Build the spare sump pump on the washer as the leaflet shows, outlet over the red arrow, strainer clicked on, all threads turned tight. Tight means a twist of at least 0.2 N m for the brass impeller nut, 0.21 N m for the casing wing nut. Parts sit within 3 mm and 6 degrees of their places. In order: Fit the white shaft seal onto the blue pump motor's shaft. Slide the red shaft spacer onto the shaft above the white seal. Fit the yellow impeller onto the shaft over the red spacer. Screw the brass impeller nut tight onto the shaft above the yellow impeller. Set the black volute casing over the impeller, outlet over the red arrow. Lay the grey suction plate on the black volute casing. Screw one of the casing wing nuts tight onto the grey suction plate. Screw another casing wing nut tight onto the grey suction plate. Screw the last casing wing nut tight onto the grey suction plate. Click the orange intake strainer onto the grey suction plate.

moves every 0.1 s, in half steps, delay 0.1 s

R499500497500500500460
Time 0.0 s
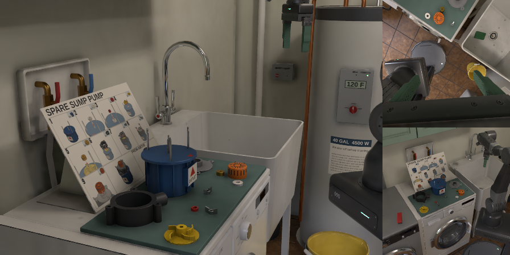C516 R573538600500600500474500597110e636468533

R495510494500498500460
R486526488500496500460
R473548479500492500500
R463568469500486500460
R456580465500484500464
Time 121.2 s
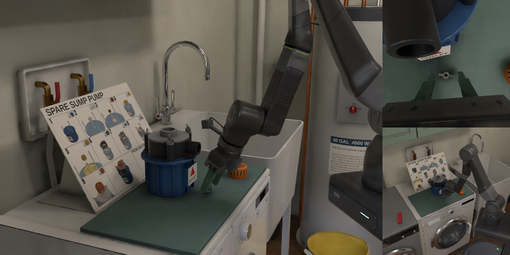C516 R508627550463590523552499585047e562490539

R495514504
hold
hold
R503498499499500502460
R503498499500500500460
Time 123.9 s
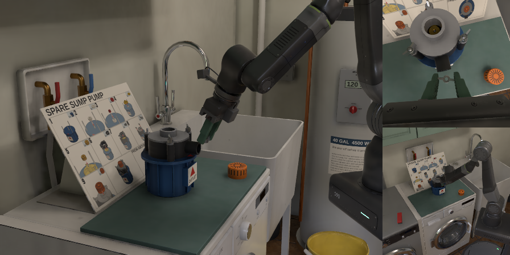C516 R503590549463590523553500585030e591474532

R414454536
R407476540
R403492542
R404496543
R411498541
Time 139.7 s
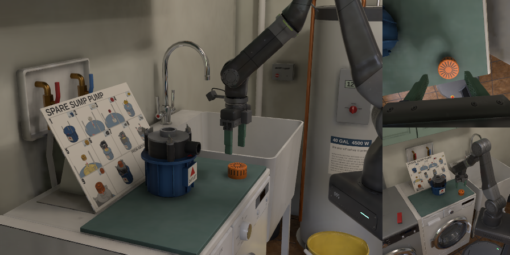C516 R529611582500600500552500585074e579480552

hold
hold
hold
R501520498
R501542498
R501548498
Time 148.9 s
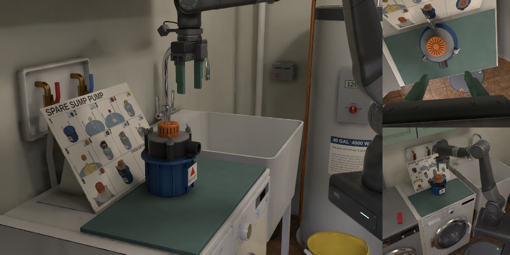C516 R495560556500600500552500585074e583477539

hold
hold
hold
hold
hold
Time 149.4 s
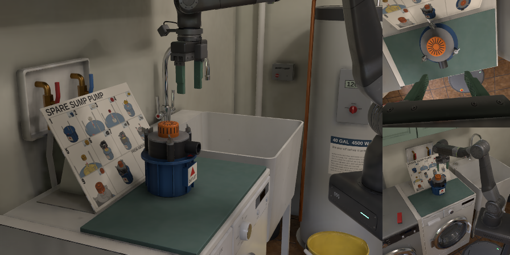C516 R495560556500600500552500585074e583477539

done
